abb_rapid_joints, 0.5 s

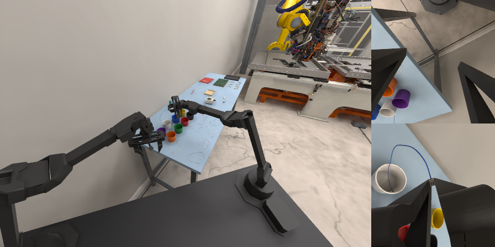R joints 31 32 66 -3 24 108, 646 -126 184, 74 41 -53, 56 4 83, 5. L joints 63 27 55 -1 97 62, 284 31 188, 2 -2 -100, 2 100 -2, 66. Camera -125 -24 668, 75 -22 -63, -28 -96 0
T_ROB_R: MoveAbsJ [30.8,31.9,66.2,-3.4,23.6,107.9], vmax, fine, tool0;
T_ROB_R: g_MoveTo 4.8;
T_ROB_L: MoveAbsJ [63.3,27.4,54.5,-0.6,96.7,62.1], vmax, fine, tool0;
T_ROB_L: g_MoveTo 66.0;

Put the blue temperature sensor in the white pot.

T_ROB_R: MoveAbsJ [32.6,34.6,60.4,-7.7,35.4,66.8], vmax, fine, tool0;
T_ROB_R: g_MoveTo 0.0;
